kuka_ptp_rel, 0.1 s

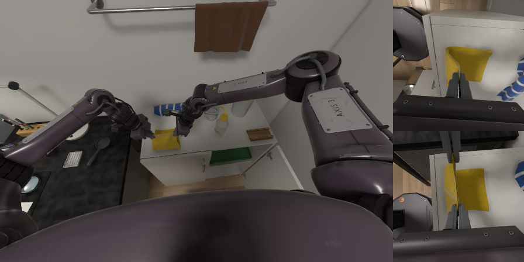R joints 93 18 -118 91 -35 7 74, 490 60 464, 5 46 -89, 100 0 6, 3. L joints 55 50 -63 96 -77 -10 36, 488 178 464, 6 -30 -95, 100 -1 6, 3. Torso joints 792. Base. Camera 126 -7 1040, 53 -6 -84, -11 -99 0

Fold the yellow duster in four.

R: PTP_REL {A1 -0.52, A2 -1.27, A3 -0.03, A4 -3.14, A5 -0.72, A6 3.15, A7 -0.23}
R: GRIP(0.0)
L: PTP_REL {A1 2.54, A2 -1.70, A3 -2.85, A4 -3.42, A5 -0.50, A6 1.87, A7 -0.31}
L: GRIP(0.9)
SET_torso({t1 -0.9})
